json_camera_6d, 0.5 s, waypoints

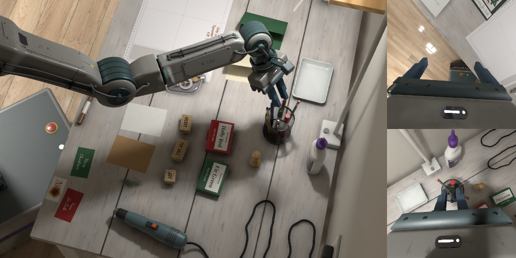R 230 -80 1710, 38 67 64, -65 68 -34, 21. L -175 -695 1994, 1 43 90, 50 78 -37, 110. Camera 1698, -1 -43 -90
{"right": {"position": [0.230, -0.080, 1.710], "rotation": [0.663, 0.283, -0.693, -0.647, 0.682, -0.341], "gripper": 0.021}, "left": {"position": [-0.175, -0.695, 1.994], "rotation": [0.864, -0.457, 0.210, 0.503, 0.779, -0.373], "gripper": 0.110}}

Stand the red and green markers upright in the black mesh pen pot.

{"right": {"position": [0.171, -0.162, 1.655], "rotation": [0.664, 0.285, -0.692, -0.648, 0.681, -0.341], "gripper": 0.021}, "left": {"position": [-0.175, -0.695, 1.993], "rotation": [0.864, -0.458, 0.209, 0.503, 0.779, -0.374], "gripper": 0.110}}
